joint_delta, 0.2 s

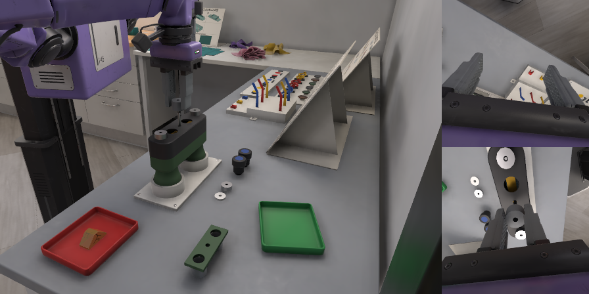R joints 137 72 57 126 -35 -113 15, 394 -278 1047, 0 0 -100, -95 32 0, 28. L joints 142 40 68 123 100 99 -138, 345 98 1114, 0 0 -100, 0 100 0, 94. Torso joints 748. Base. Camera 546 -909 1269, -8 89 -46, 99 10 2

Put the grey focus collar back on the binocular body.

R491503496505483512495494 B500500500
